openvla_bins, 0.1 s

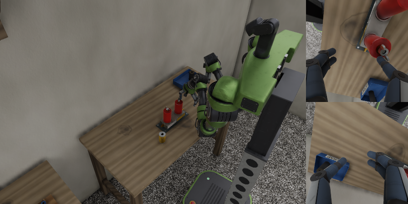R 408 -172 1941, 2 71 70, -26 68 -68, 50, tips 0 -34 146, 12 33 147, -12 33 147. L 249 -9 1860, 2 71 70, -85 -36 39, 98, tips 0 58 146, 12 -58 147, -12 -58 146. Base. Camera 2304, -2 -71 -70

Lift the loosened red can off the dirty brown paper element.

128 128 128 128 128 128 101 128 128 128 128 128 128 128 128 128 124 131 125 128 128 128 201 128 129 128 128 128 128 128 128 128 128 128 128
